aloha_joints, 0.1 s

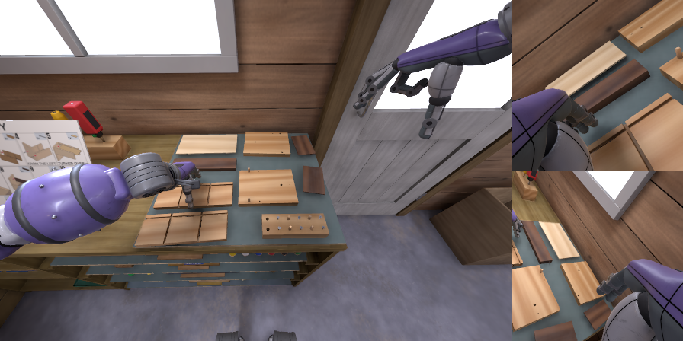R joints 113 75 -59 120 97 -79 12, 438 -244 335, 1 0 -100, 82 57 1, 96, tips 15 -12 123, 24 106 124, 6 106 125, -10 40 66. L joints 68 58 -62 125 29 -76 67, 469 196 58, 0 0 -100, -100 -5 0, 96, tips 15 10 124, 21 -103 125, 4 -104 126, -13 -104 122. Torso joints 442. Base. Head 0 49. Camera 160 0 503, 66 0 -76, 0 -100 0
[1.181, 1.009, -1.090, 2.175, 0.511, -1.324, 1.172, 1.00, 0.015, 0.010, 0.124, 0.021, -0.103, 0.125, 0.004, -0.104, 0.126, -0.013, -0.104, 0.122, 1.979, 1.312, -1.036, 2.086, 1.697, -1.374, 0.204, 1.00, 0.015, -0.012, 0.123, 0.024, 0.106, 0.124, 0.006, 0.106, 0.125, -0.010, 0.040, 0.066, 0.442, 0.000, 0.000, 0.000, 0.000, 0.856]

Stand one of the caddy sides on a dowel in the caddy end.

[1.173, 1.006, -1.093, 2.168, 0.501, -1.315, 1.174, 1.00, 0.015, 0.010, 0.124, 0.021, -0.104, 0.125, 0.004, -0.103, 0.126, -0.013, -0.104, 0.122, 1.979, 1.312, -1.036, 2.086, 1.697, -1.374, 0.204, 1.00, 0.015, -0.012, 0.123, 0.023, 0.105, 0.124, 0.006, 0.106, 0.125, -0.010, 0.040, 0.066, 0.442, 0.000, 0.000, 0.000, 0.000, 0.855]
